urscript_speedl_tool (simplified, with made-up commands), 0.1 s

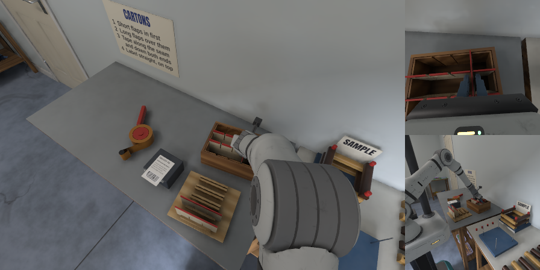R 183 681 450, 21 82 53, 92 1 -38, 14. Base. Head 111 53. Camera 786, 0 80 59, 100 0 0

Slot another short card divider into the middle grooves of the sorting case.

speedl(in_tool([0.067, -0.023, -0.187, 0.16, 0.06, -0.26]), a=5)
rq_move(200)
set_base([0.000, 0.000, 0.00])
set_head([0.00, 0.00])
